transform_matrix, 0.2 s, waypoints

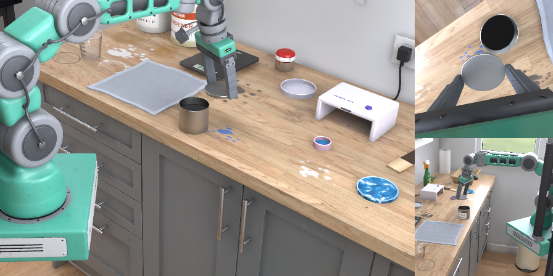R 491 337 1041, 19 10 -98, -48 88 0, 85. Camera 312 -1114 1775, 9 85 -52, 100 -8 4
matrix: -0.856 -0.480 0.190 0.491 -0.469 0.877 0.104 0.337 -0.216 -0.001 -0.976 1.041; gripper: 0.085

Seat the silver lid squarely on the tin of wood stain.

matrix: -0.857 -0.481 0.182 0.453 -0.470 0.877 0.103 0.353 -0.209 0.003 -0.978 1.043; gripper: 0.075
